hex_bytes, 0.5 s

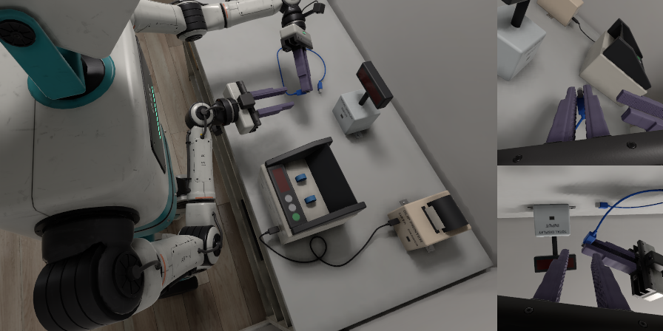R 146 663 507, 88 22 43, -39 -19 90, 36. L 216 680 563, 24 42 -87, -56 -67 -48, 12. Base. Camera 797, 6 91 41, 100 -6 0

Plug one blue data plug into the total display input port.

800800800800800800B8882D9448476FDB294FDFFF800800800
